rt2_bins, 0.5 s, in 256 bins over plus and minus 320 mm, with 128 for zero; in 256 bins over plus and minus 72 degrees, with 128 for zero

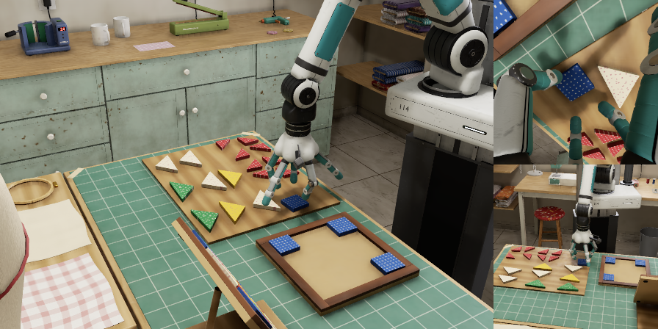R 437 -164 59, 0 -1 -100, -17 -98 1, 68, tips 0 -42 146, 113 -37 129, 25 34 146, -25 34 147, -113 -36 129. Base. Camera 1314 585 727, -61 -64 -47, -73 69 1

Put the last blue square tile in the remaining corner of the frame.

0 128 128 121 128 128 129 145 128 128 128 128 128 128 128 128 128 128 128 128 128 128 128 128 128 128
